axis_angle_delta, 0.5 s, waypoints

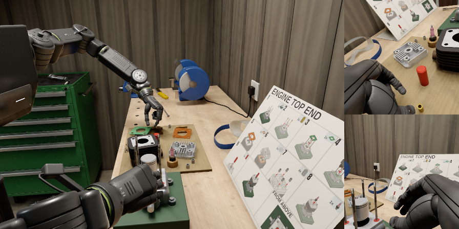R 481 -97 175, -18 76 -63, 79 49 36, 11, tips 13 27 105, 18 51 105, 3 51 105, -10 52 102, -23 53 92. L 365 423 73, -10 -36 -93, -96 26 0, 11, tips 12 -23 104, 13 -56 105, 5 -37 62, -9 -33 55, -18 -33 50. Base. Camera 625 -479 462, -18 92 -35, 98 18 -4

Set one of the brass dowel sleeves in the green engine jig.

right position: 0.0 0.0 0.0; index: 0.0 0.1 0.0; middle: 0.0 0.0 0.0; ring: 0.0 0.0 0.0; little: 0.0 0.0 0.0
left position: -0.4 -1.5 -4.8; thumb: 0.0 0.0 0.1; index: 0.0 0.0 0.1; ring: 0.0 0.0 0.0; little: 0.1 0.0 0.0
base: 0.0 0.0 0.0
